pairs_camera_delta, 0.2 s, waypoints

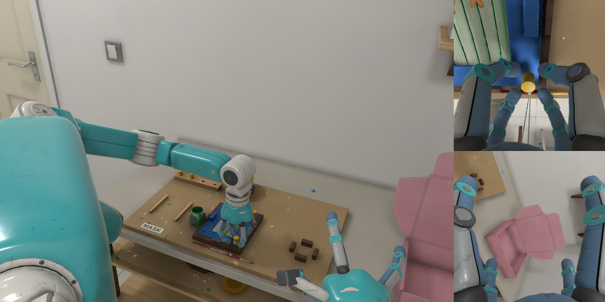R 173 162 563, 22 -26 94, 91 -29 -29, 126, tips 0 -73 123, 72 0 123, 0 72 123, -72 0 123. L 27 237 1067, -1 88 48, 95 -15 29, 31, tips 0 22 123, 22 0 123, 0 -23 123, -23 0 123. Base. Camera 771, 1 -88 -48

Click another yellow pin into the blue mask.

L: position x=-1 y=-1 z=+0 grip=+2 thumb thumb_x=+0 thumb_y=+1 thumb_z=+0 index index_x=+1 index_y=+0 index_z=+0 middle middle_x=+0 middle_y=-1 middle_z=+0 ring ring_x=-1 ring_y=+0 ring_z=+0
